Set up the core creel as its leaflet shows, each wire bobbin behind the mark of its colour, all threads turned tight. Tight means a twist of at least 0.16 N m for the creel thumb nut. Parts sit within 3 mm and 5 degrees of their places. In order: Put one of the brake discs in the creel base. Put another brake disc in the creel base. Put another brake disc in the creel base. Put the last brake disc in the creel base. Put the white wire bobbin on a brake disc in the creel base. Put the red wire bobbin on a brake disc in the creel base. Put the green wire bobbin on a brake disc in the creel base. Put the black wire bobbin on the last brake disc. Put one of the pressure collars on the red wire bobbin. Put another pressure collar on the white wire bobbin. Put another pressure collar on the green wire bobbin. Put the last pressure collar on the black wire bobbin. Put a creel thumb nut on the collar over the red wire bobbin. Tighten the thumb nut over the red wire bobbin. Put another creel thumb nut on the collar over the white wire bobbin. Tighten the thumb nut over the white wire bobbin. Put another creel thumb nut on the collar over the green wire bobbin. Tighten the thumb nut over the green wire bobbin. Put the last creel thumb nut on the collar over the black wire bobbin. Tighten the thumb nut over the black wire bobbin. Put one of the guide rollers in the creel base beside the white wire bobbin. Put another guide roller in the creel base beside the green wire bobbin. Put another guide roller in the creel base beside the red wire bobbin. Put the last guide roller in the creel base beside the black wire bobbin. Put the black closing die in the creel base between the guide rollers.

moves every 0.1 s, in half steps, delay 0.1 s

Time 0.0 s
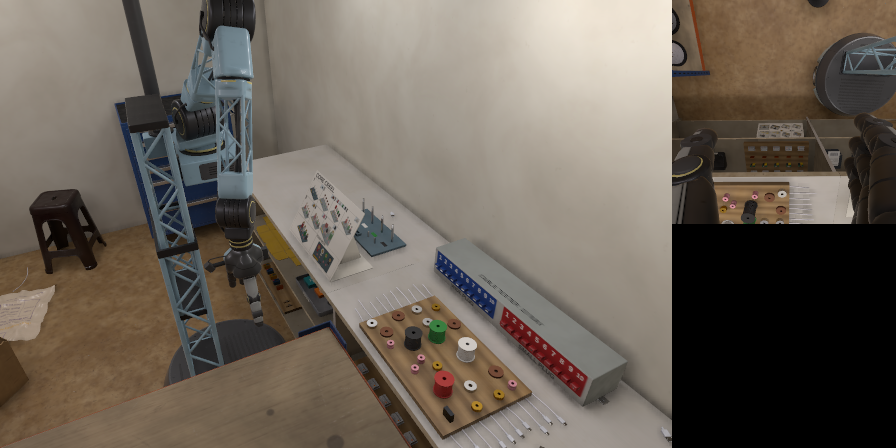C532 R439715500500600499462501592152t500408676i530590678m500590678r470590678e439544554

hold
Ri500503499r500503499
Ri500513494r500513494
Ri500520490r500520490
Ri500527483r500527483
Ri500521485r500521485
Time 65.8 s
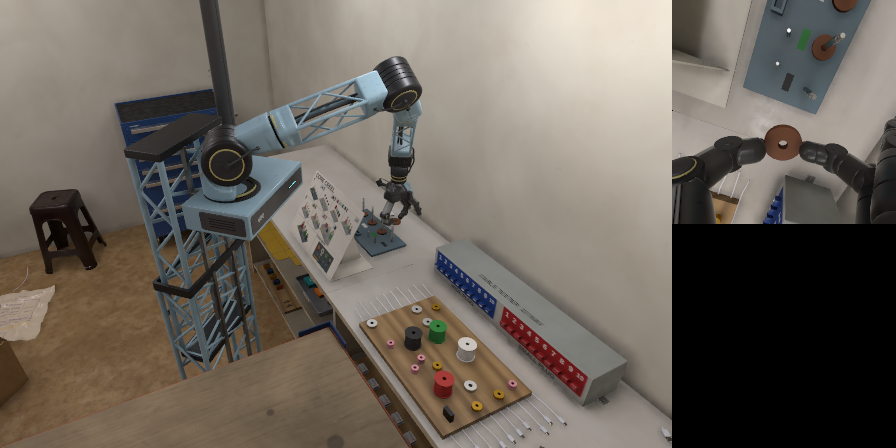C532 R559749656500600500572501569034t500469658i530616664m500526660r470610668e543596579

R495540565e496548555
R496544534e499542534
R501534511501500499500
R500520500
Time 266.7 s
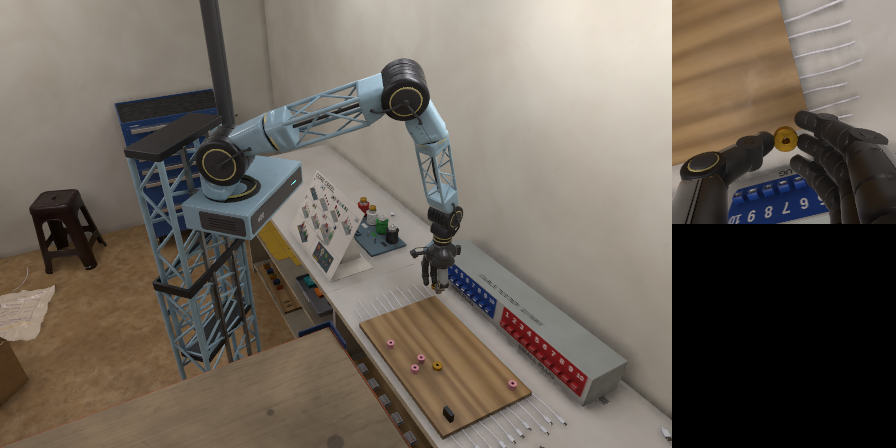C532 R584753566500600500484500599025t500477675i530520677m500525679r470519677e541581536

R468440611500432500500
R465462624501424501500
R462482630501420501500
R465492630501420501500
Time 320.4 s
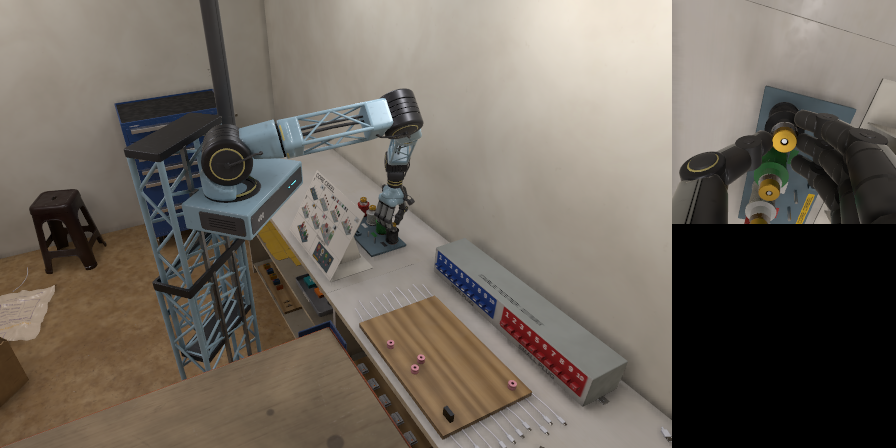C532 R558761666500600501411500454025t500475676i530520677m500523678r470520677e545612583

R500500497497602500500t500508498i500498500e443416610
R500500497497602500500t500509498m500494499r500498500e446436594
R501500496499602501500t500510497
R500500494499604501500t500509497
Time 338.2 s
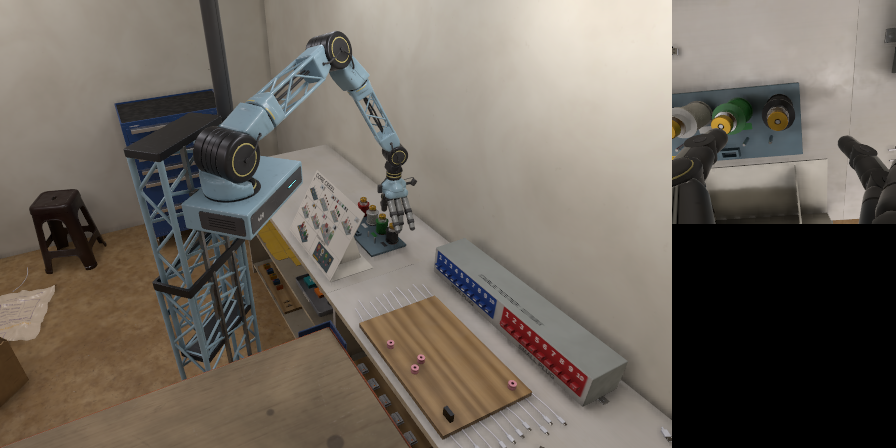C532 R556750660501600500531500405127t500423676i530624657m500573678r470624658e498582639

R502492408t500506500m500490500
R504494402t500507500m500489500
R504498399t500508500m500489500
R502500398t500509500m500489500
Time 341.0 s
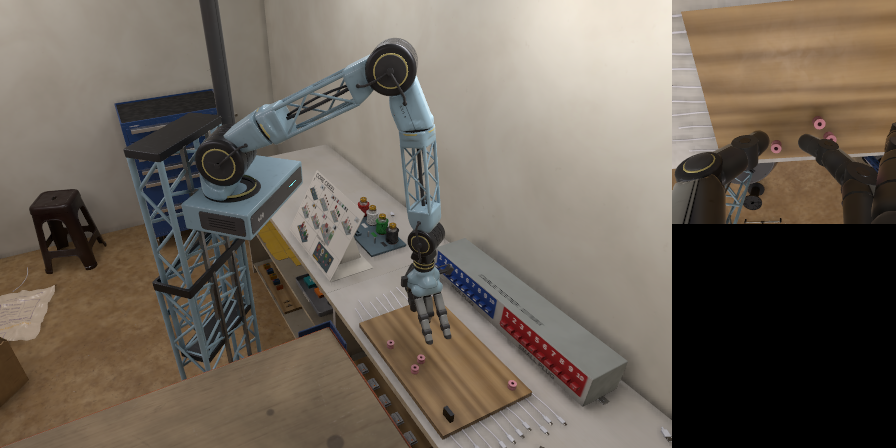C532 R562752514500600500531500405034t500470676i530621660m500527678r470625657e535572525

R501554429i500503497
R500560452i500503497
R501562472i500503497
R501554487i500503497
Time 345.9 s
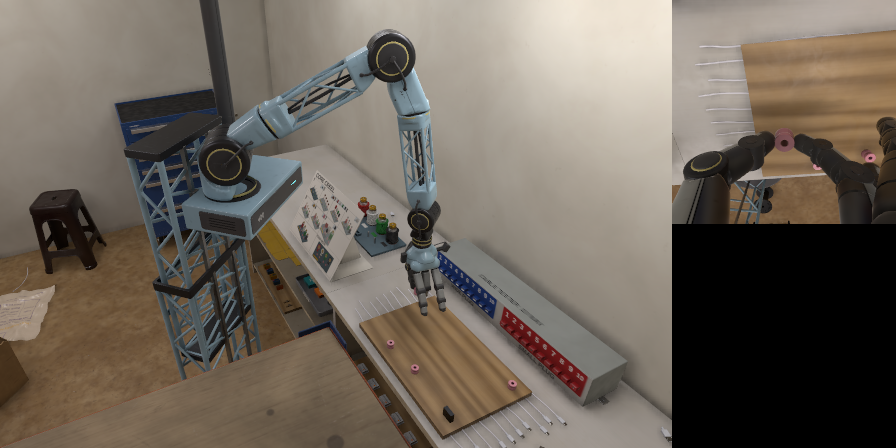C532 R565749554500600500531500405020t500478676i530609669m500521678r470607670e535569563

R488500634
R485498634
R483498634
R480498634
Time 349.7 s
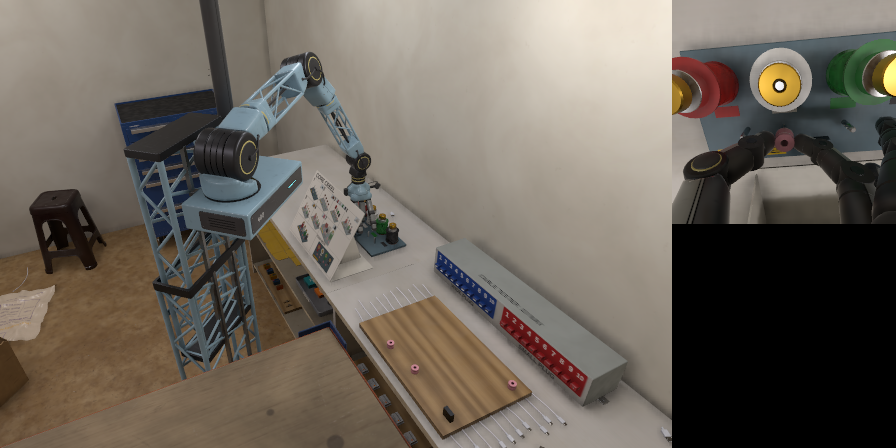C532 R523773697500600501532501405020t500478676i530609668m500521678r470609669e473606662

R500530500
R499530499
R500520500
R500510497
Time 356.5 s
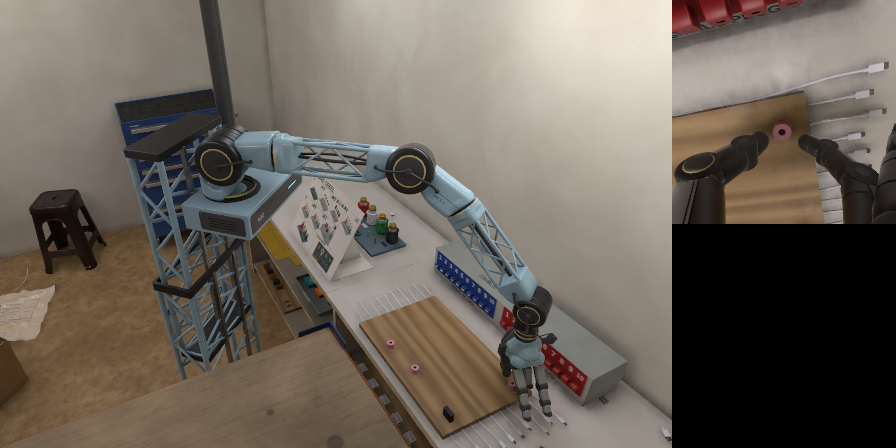C532 R623774474500600501520501402034t500470676i530622659m500527678r470625657e548629516

R504522504
R500514500
hold
hold
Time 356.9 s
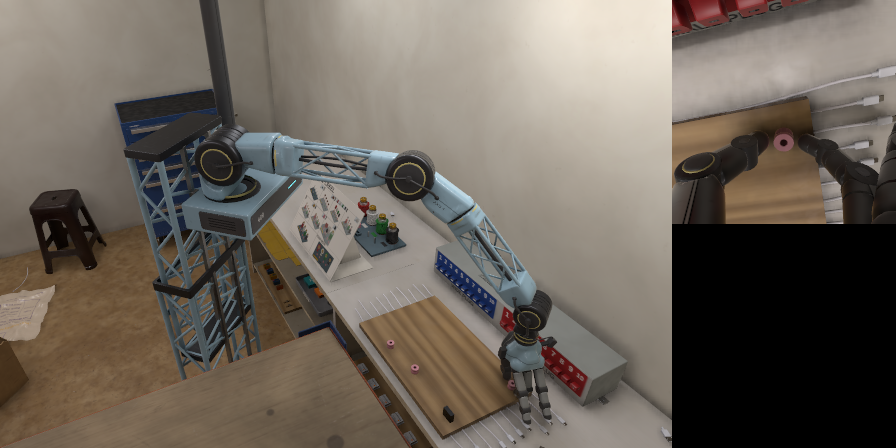C532 R624777474500600500520500402033t500470676i530622659m500527678r470625657e548633516

Rt500502500i500502498m500499500
Rt500505500m500496500
Rt500505500
Rt500505500m500496500
Rt500505500m500496500
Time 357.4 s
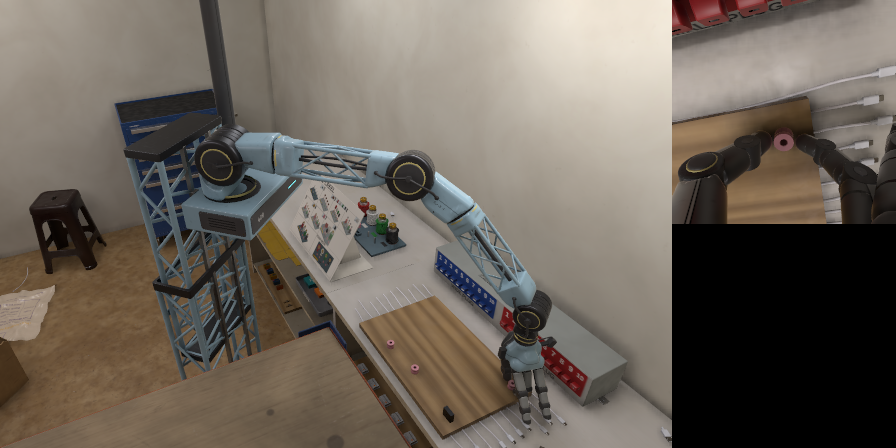C532 R624777474500600501520501402025t500474676i530621660m500523678r470625657e548633516

Rt500505500m500496500
Rt500505500m500496500
R500502500t500501500m500499500
Rt500504498i500501499m500494498r500496504
R500502500i500497502r500493506
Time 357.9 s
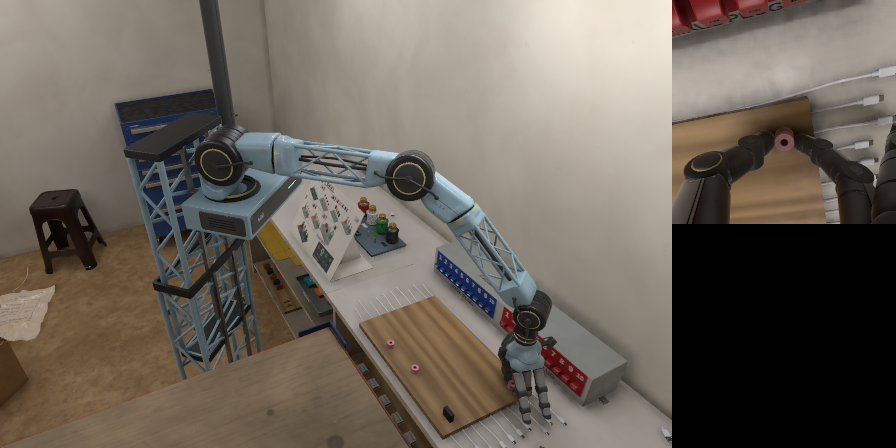C532 R624777474500600501520501402020t500477676i530621660m500521678r470624657e548633516

Rt500505498i500496503m500493498r500493506
Ri500497503r500492506
Ri500499500r500492506
Rr500492505
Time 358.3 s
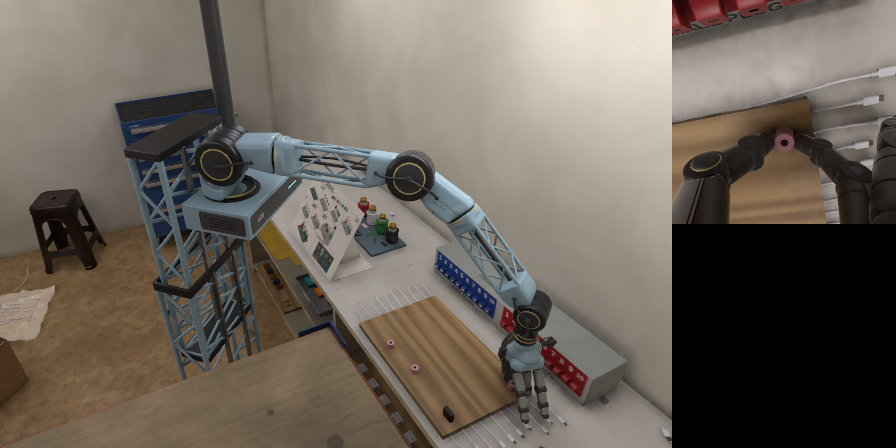C532 R624777474500600500520500402019t500478676i530614666m500520678r470614665e548633516

Ri500498501r500494504
R500500500i500493504r500495503
R500492500t500504499i500492505r500496503
R500478500
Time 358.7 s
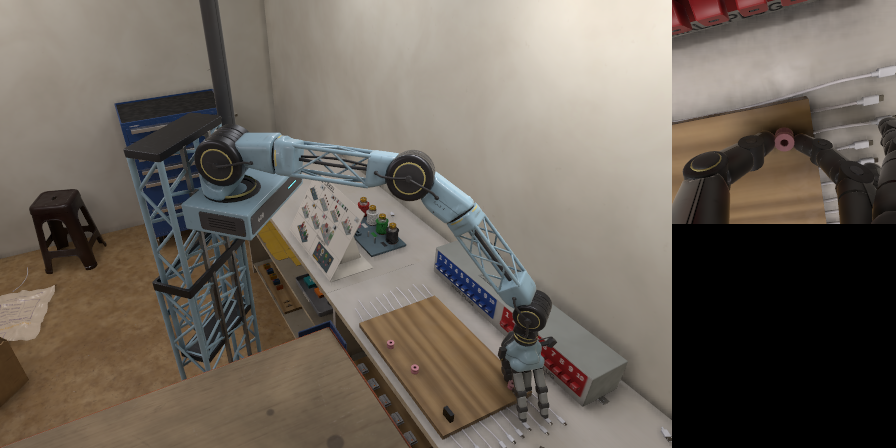C532 R624777474500600500520500402019t500478676i530608669m500520678r470607670e548632516

R499454504
R496434510
R488414529e502406534
R477402550
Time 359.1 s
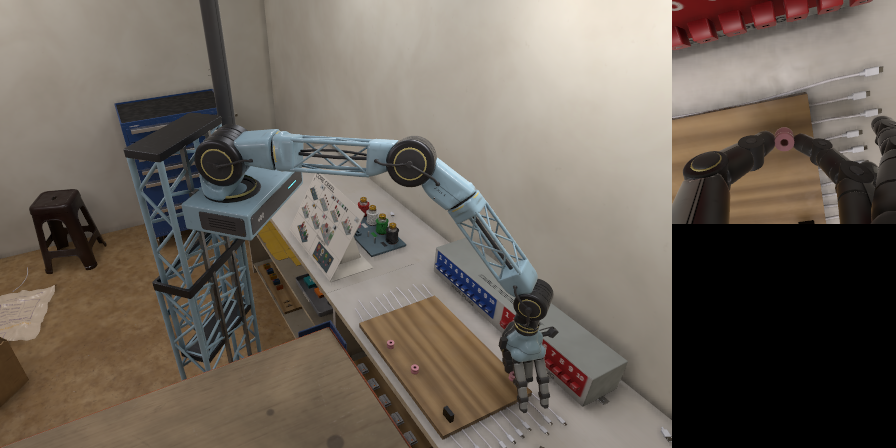C532 R623765477501600500520500402019t500478676i530606670m500520678r470606671e548618520

R465410579
R456432600
R449460618
R445478625
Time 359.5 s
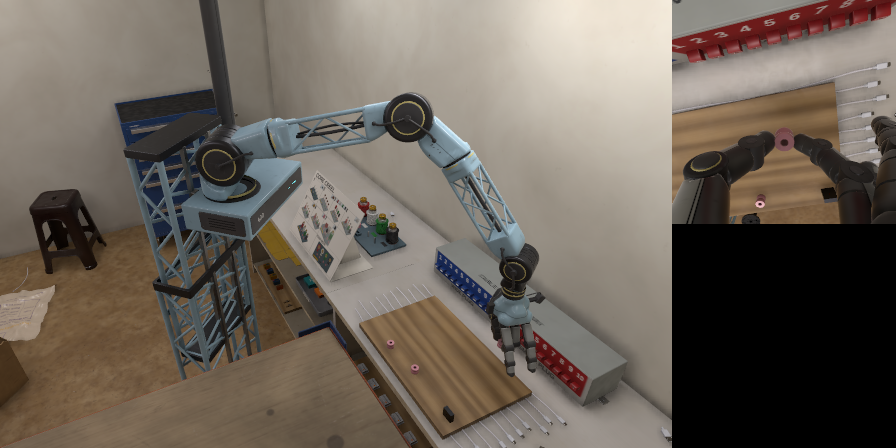C532 R614750496501600500519500402019t500478676i530606671m500520678r470606671e546595533

R443492628
R444496627500502503500
R445498625
R445500625
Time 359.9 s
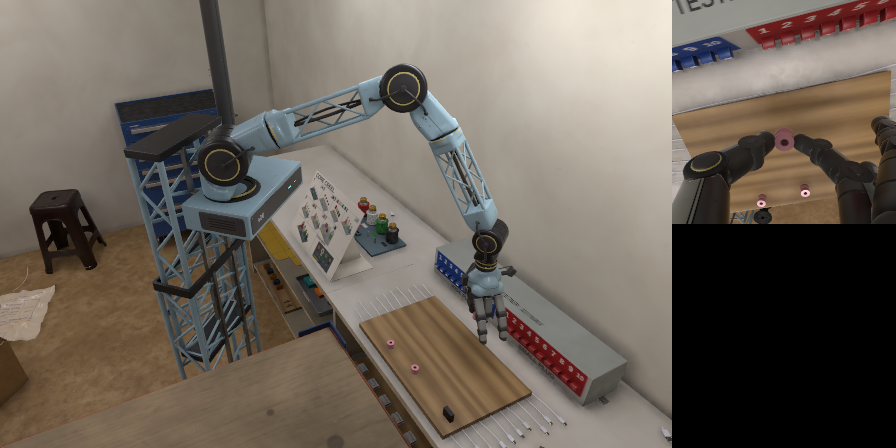C532 R603749523501600500519500402019t500478676i530606671m500520678r470606671e543584550

R444500627
R444498627
R444498627
R444498627
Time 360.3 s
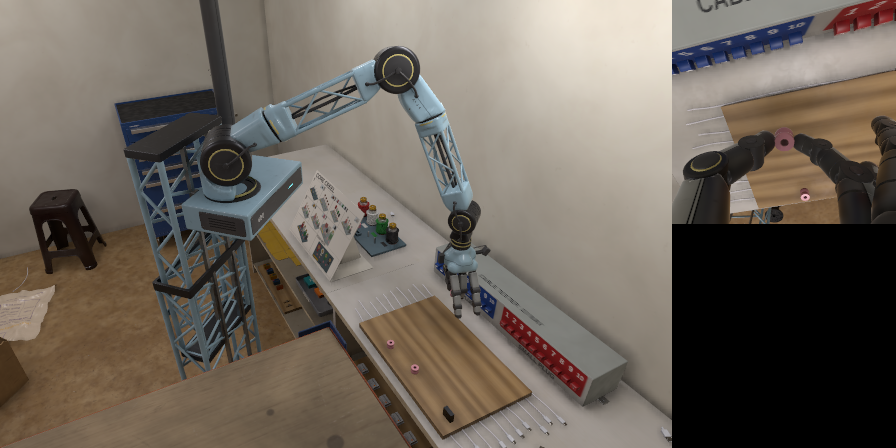C532 R591749550500600500519500402019t500478676i530606671m500520678r470606671e539578566

R445500625
R445500625
R445498625
R445498625
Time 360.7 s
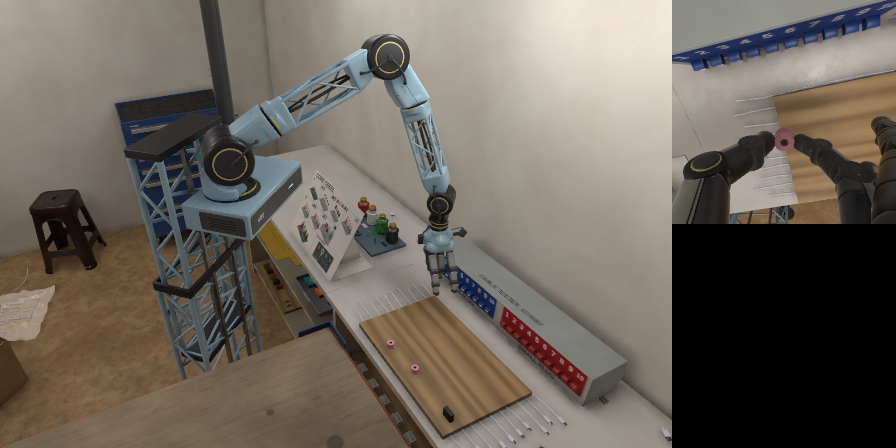C532 R579749576500600501518501402019t500478676i530606671m500520678r470606671e533574584

R444500627
R445500625
R445498625
R444498624
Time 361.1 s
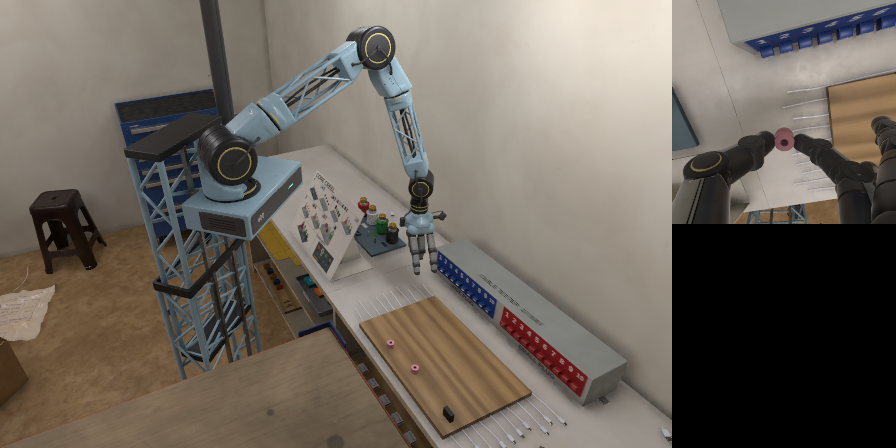C532 R568749603500600501518501402019t500478676i530606671m500520678r470606671e524573603

R444500624500502500500
R445500625
R445500625
R445498625
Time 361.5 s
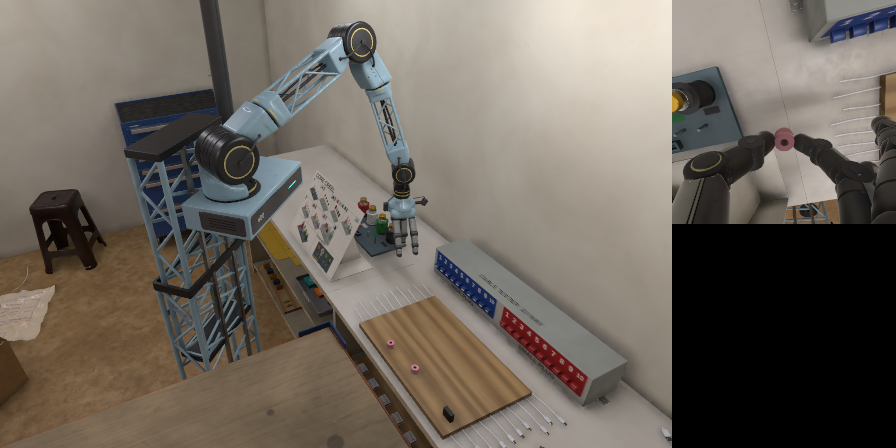C532 R556749629500600501517501402019t500478676i530606671m500520678r470606671e510574622

R445500625
R445500625
R445502625
R447506624
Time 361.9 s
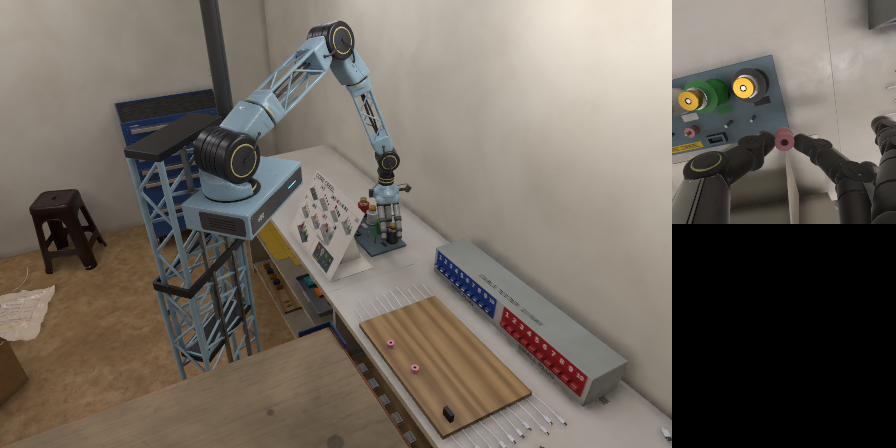C532 R544749656500600501517501402019t500478676i530606671m500520678r470606671e494577639

R452516612
R459526595
R471538565
R484548536
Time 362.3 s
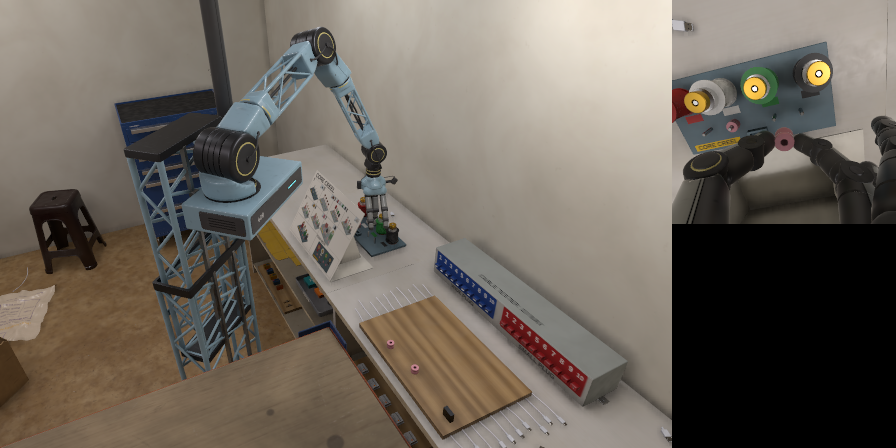C532 R535754676500600500517500402019t500478676i530606671m500520678r470606671e483585651

R494560513
R500564503
R500552500501500499500
R499534499
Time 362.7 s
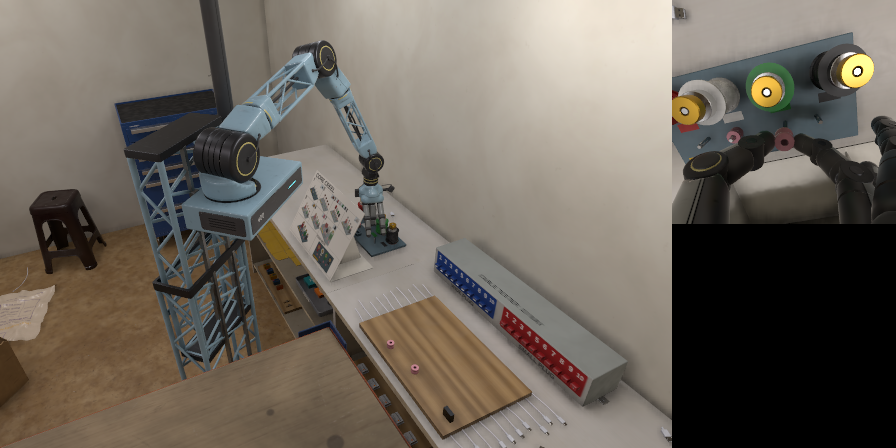C532 R535766678500600500518500402019t500478676i530606671m500520678r470606671e485596653

R499514499
R501504499
hold
hold
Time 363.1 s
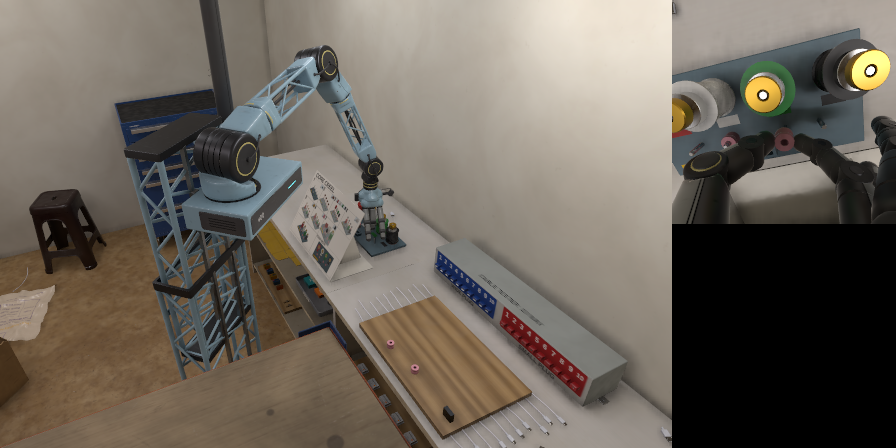C532 R535768678500600501518501402019t500478676i530606671m500520678r470606671e486597653

R494502498
R491506495
R490512494
R493516496
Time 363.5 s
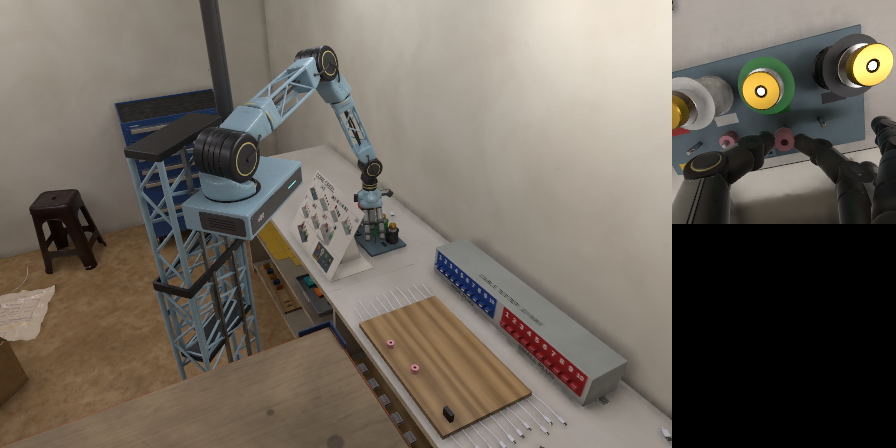C532 R533770677500600501518501402019t500478676i530606671m500520678r470606671e486598653

R496520499
R500524500
R501530499
R499532499
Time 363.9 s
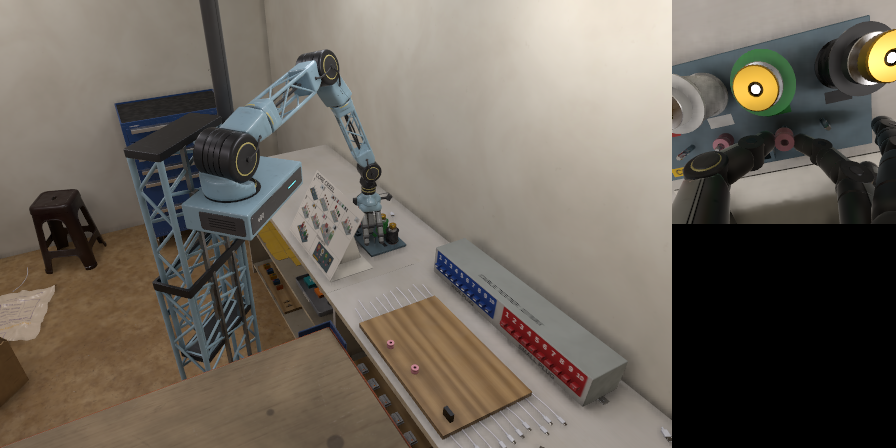C532 R533775677500600501518501402019t500478676i530606671m500520678r470606671e487602654

R499524499
R499514499
hold
R500502500t500503499m500494498r500501499
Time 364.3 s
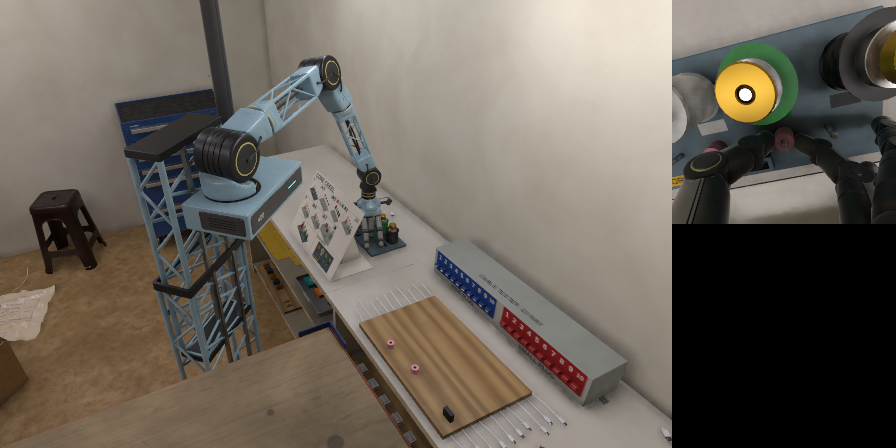C532 R533779677500600501518501402019t500478676i530606671m500520678r470606671e488605654

R500500500t500501500m500498500r500500499
Rt500499500m500501500r500500501
hold
Rt500499500m500501500r500499501
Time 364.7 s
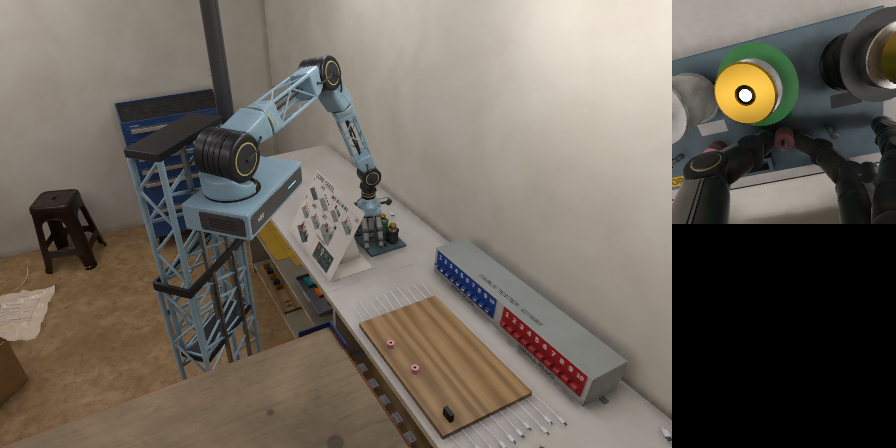C532 R533779677500600501518501402022t500477676i530606671m500522678r470608671e488605654

Rt500499500m500501500r500501499
Rt500496500m500503500
Rt500495500m500505500r500503498
Rm500504500
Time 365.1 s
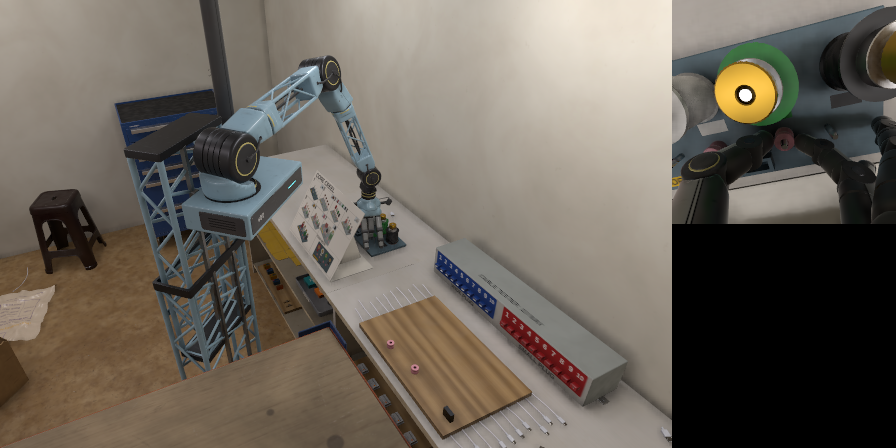C532 R533779677500600501518501402027t500474676i530606671m500524678r470603673e488605654

Rt500499500m500501500
R500490500t500498500i500505497m500502500r500508495
R500478500i500512492r500514490
R501456499i500514491r500514490
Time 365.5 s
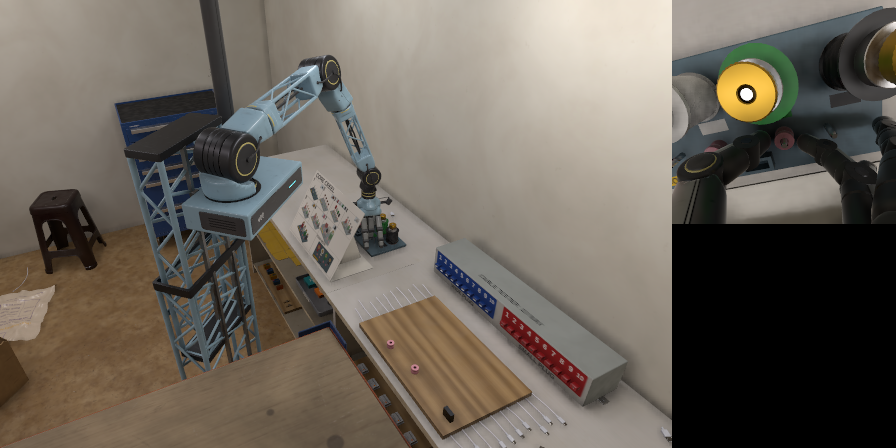C532 R533777677500600501518501402032t500471676i530611668m500527678r470609670e488604654

R500434497i500512491
R499416499i500507494
R500408500499498501500i500505496r500505496
R504418490r500505496e473438492
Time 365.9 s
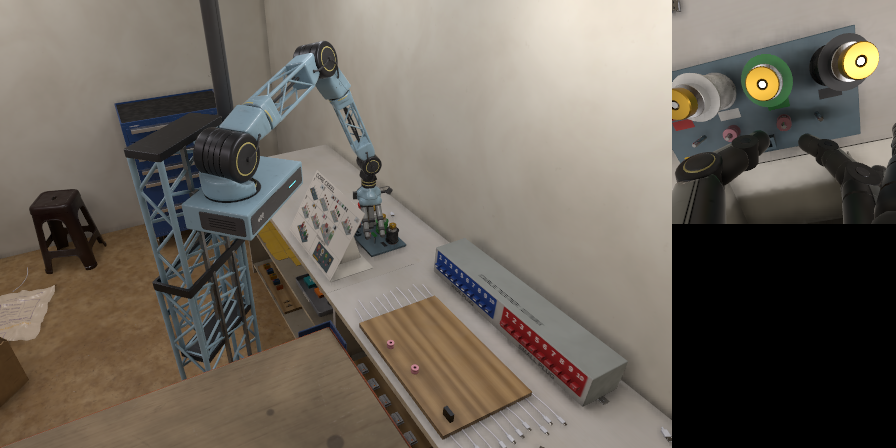C532 R533761677501600501518501402033t500471676i530623658m500527678r470617664e484590652

R511436472r500505496e485448487
R522456442r500505496e515454471
R534466413r500505496e544456453
R543478391e563460441
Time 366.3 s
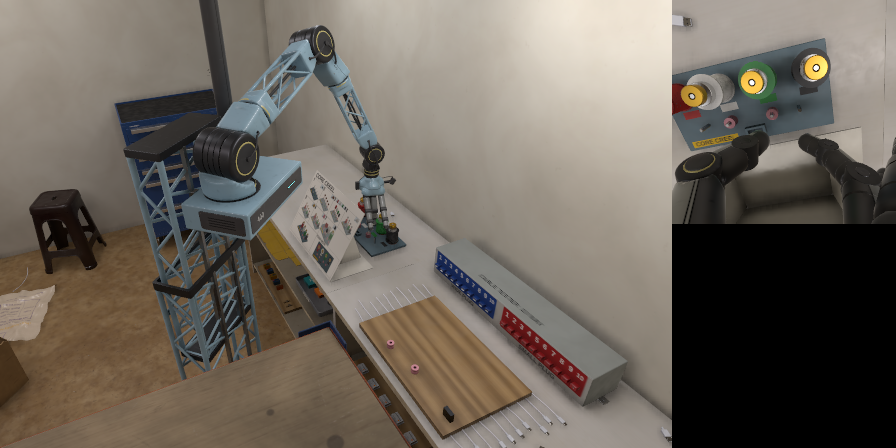C532 R537750666500600501518501402033t500471676i530625657m500527678r470622659e486579646

R547488381
R545496377
R545498374500502500500
R540498373
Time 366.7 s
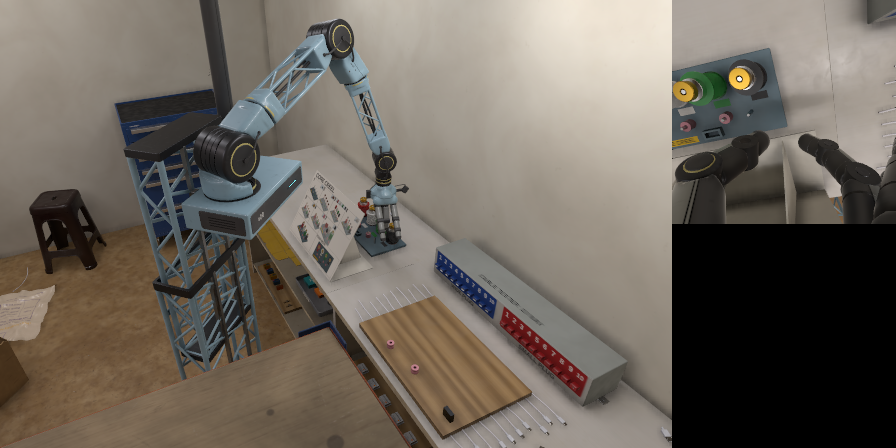C532 R547748641500600501518501402033t500471676i530625657m500527678r470625657e502573630

R536500372
R532500371
R530500369
R526500368
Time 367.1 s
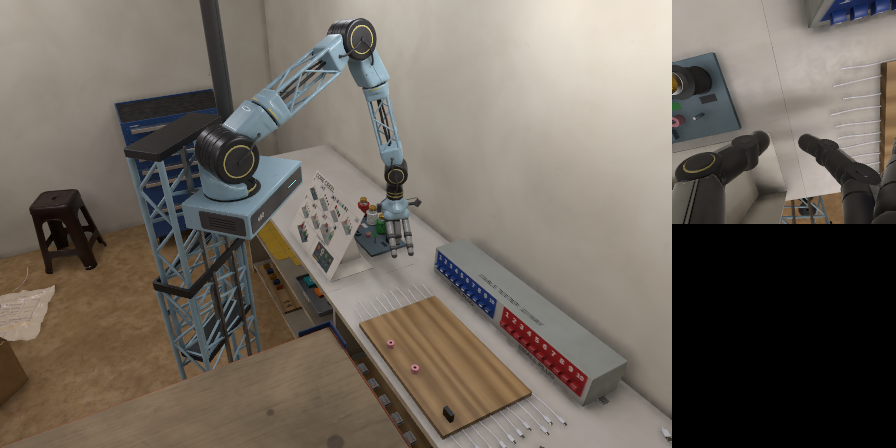C532 R554748613501600501518501402033t500471676i530625657m500527678r470625657e517570611

R522500370
R520500368
R518500369
R513500367
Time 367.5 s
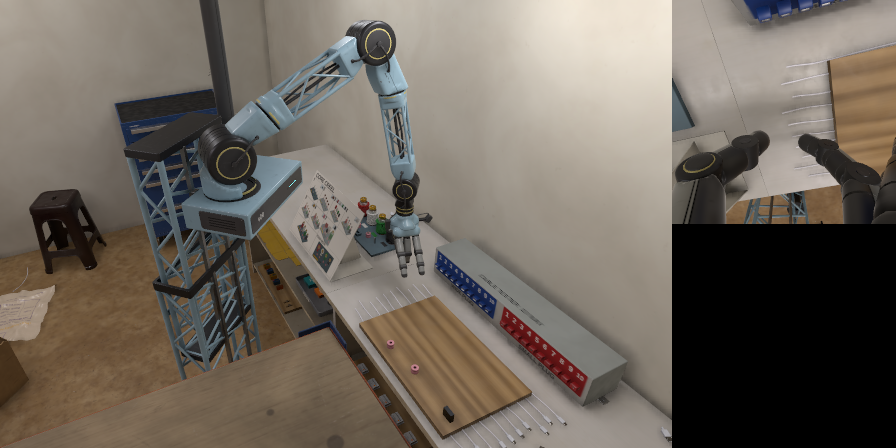C532 R559749586501600500518500402033t500471676i530625657m500527678r470625657e528568588

R510500368
R510500368500502500500
R508500368
R503500367
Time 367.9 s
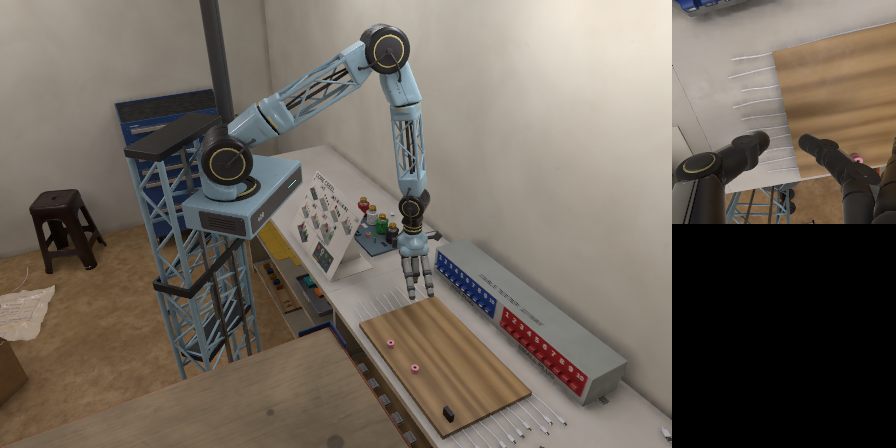C532 R561749558501600500517500402033t500471676i530625657m500527678r470625657e534568563

R498500367
R495500367
R492500367
R488500369
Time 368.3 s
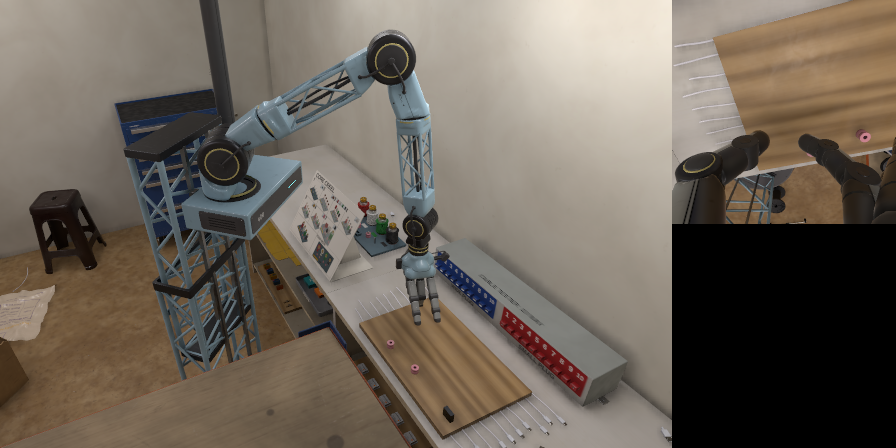C532 R561749530500600500517500402033t500471676i530625657m500527678r470625657e535568540

R485504369500502500500
R482514372
R483530375
R485552393
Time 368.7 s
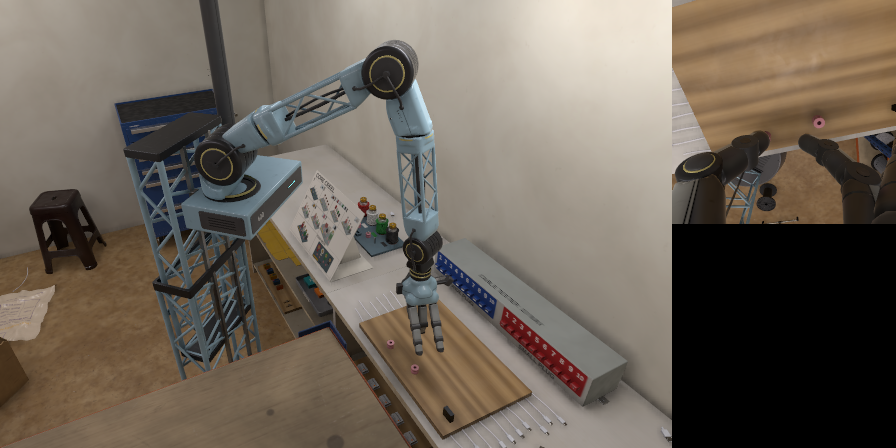C532 R557752503500600500517500401033t500471676i530625657m500527678r470625657e533571517

R486572416
R491578450
R496574475
R498556493
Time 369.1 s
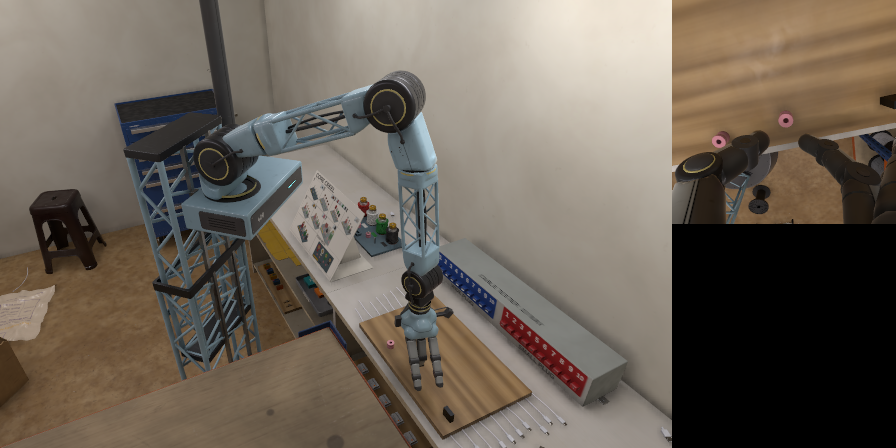C532 R555767490500600501517501401033t500471676i530625657m500528678r470625657e535585504

R500536500
R501518501
hold
R500500500
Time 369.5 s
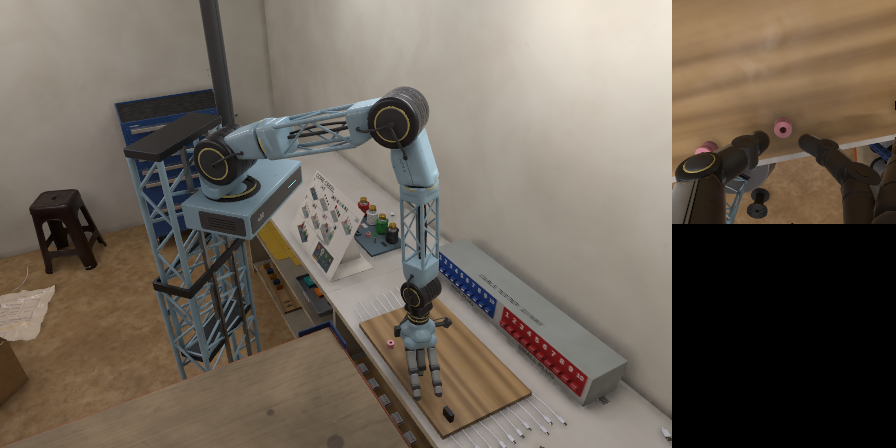C532 R555772490500600500516500401033t500471676i530625657m500528678r470625657e536590502

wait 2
R501502501
R504508501
R506518502
R504526501
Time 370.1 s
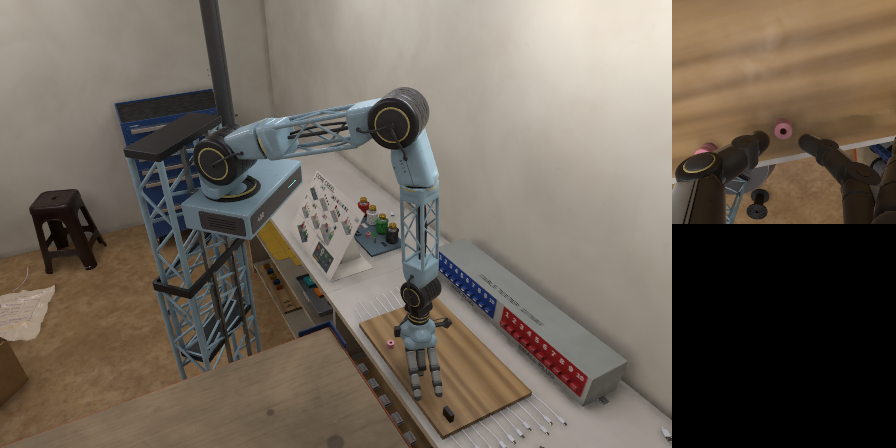C532 R556774490500600500516500401033t500471676i530625657m500528678r470625657e537592502

R503524503
R501514501
R500506500
hold
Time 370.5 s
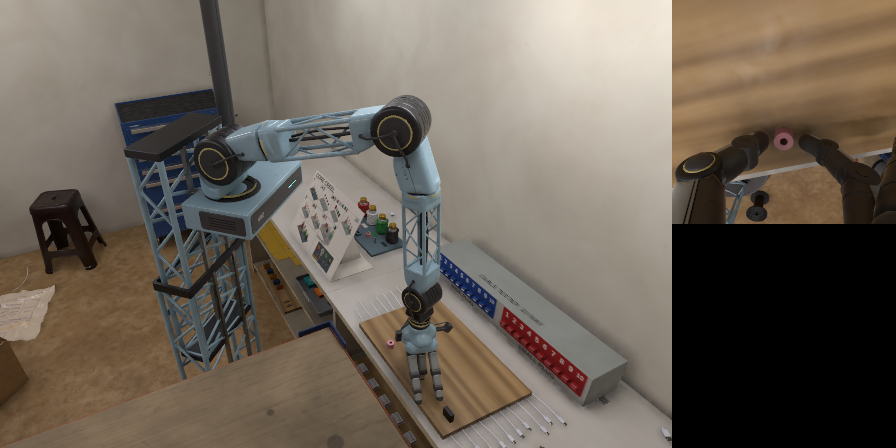C532 R557778490500600500517500401033t500471676i530625657m500528678r470625657e538595502

hold
Rt500502500m500499500
Rt500505500m500495500
Rt500506500
Rt500505500m500495500
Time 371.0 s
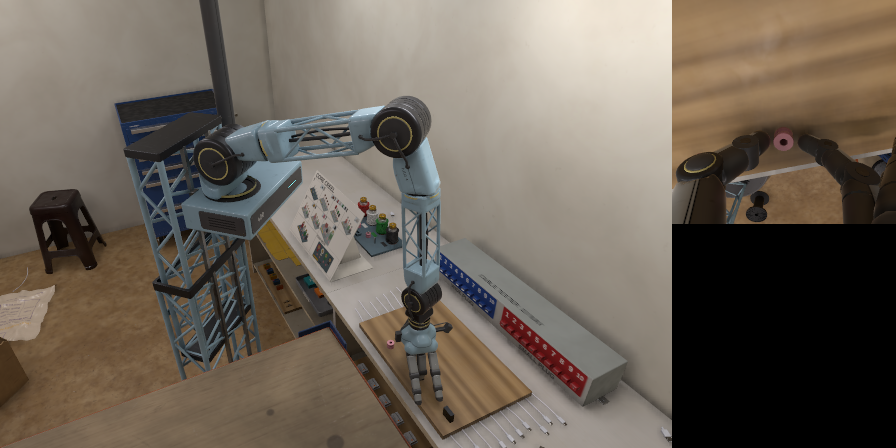C532 R556778490500600500516500401028t500473676i530625657m500525678r470625657e538595502

Rt500505500m500495500
Rt500505500m500495500
Rt500501500m500499500
Rt500503499i500498501m500495498r500497502
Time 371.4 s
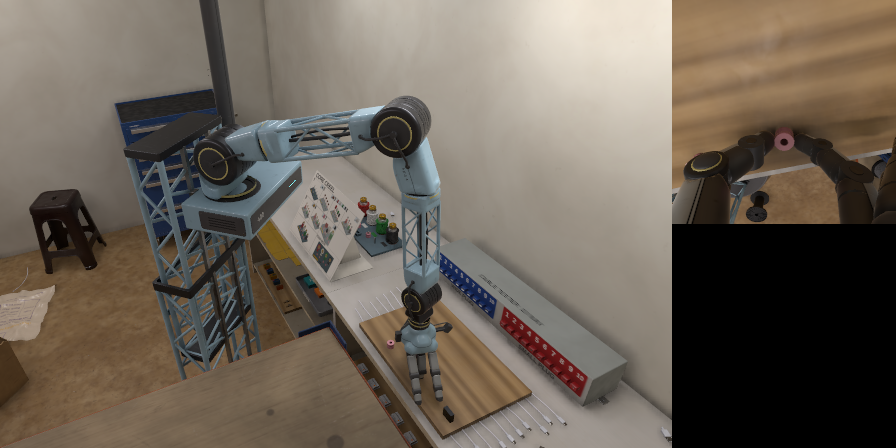C532 R556778490500600500516500401020t500477676i530625657m500521679r470625657e538595502

Rt500504498i500495504m500494497r500494506
Rt500505498i500493506m500492497r500493506
Ri500492506m500493498r500492506
Rt500504499i500492506m500495499r500492506
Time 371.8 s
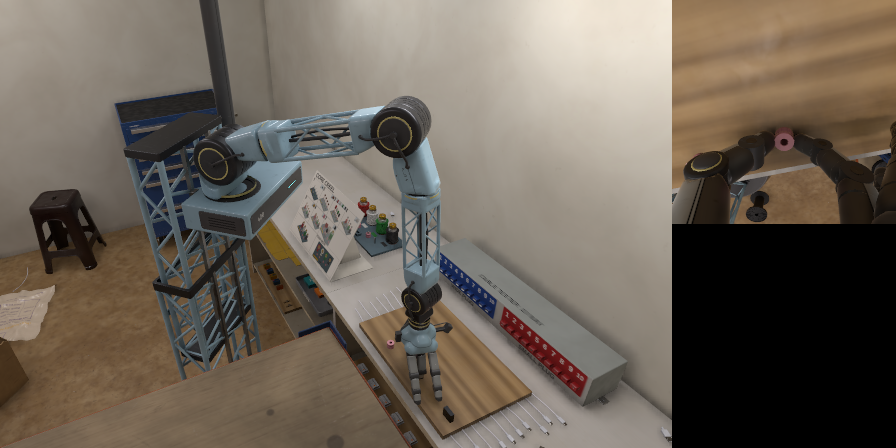C532 R556778490500600500516500401019t500478676i530617663m500521678r470617663e538595502

Ri500494504r500494504
Ri500495503r500495503
R500492500i500497502r500497502
R500482500
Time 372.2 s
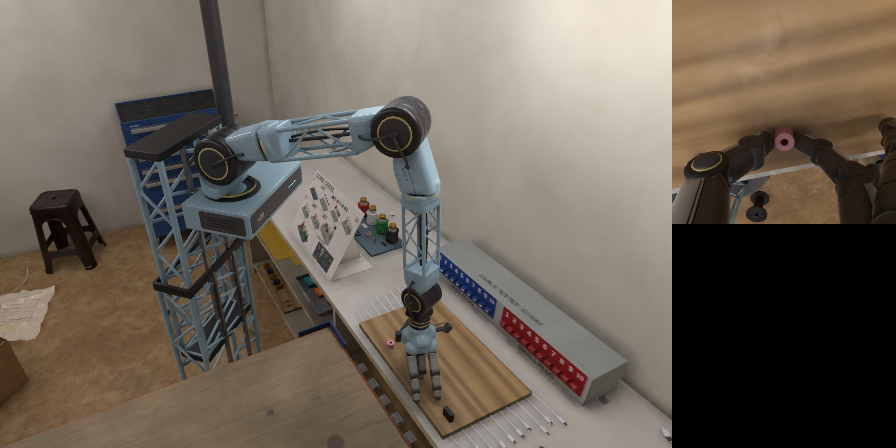C532 R556777490500600500516500401020t500478676i530610668m500521678r470610668e538595502

R500462500
R499442504
R501418520
R502402540
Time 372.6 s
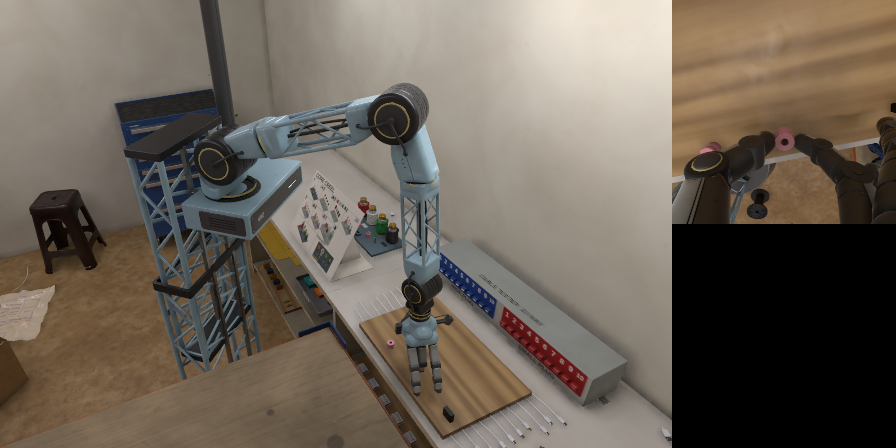C532 R556766492501600500516500401020t500478676i530610668m500521678r470610668e535584506

R506404569
R506418596
R507440616
R506458626
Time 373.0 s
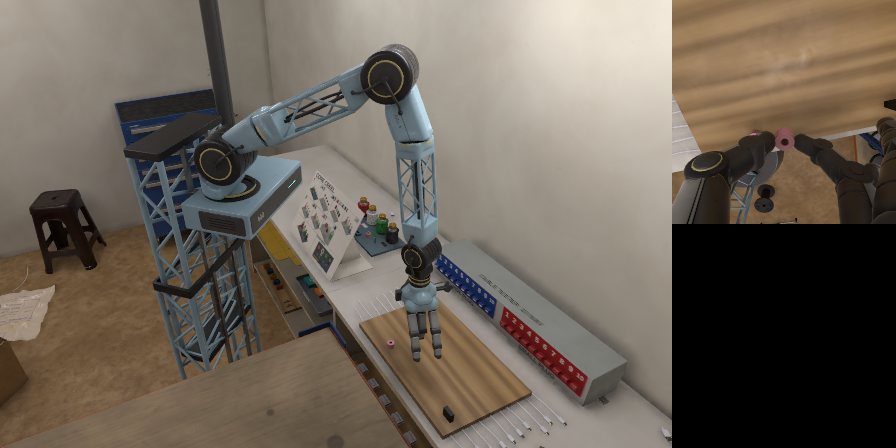C532 R557749510501600500516500401020t500478676i530610668m500521678r470610668e533567523

R507474631m500493498
R505482633t500504499i500498501m500492498r500499501
R505486633i500497502r500497502
R502490633i500497502
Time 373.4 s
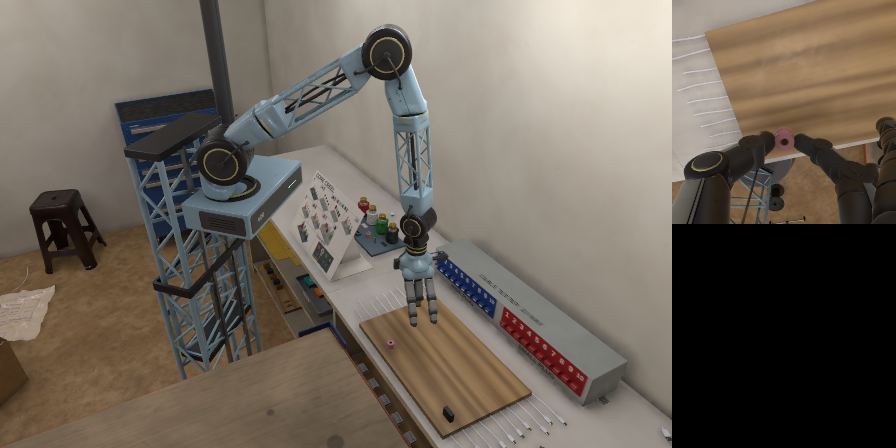C532 R559744538501600500516500401019t500478676i530609669m500521678r470609669e533563547

R500492633501500501500i500497502
R500492633
R497492633
R497494633500500500500r500498501
